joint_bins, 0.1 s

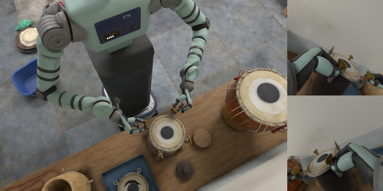R joints 12 37 -35 120 13 -33 119, 442 -62 1001, 29 91 -29, 96 -29 2, 1, tips 15 29 104, 13 48 106, 5 37 56. L joints 12 43 -35 115 17 -15 113, 445 88 1000, 22 -96 -19, -98 -22 -2, 2, tips 15 -26 105, 14 -45 106, 6 -37 55. Torso joints 329. Base. Camera 614 -148 1851, -33 15 -93, 44 90 0

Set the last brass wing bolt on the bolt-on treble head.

128 127 128 127 128 128 128 0 128 128 128 128 128 128 128 128 127 129 128 128 127 128 128 128 0 128 128 128 128 128 128 128 127 127 128 128 128 128
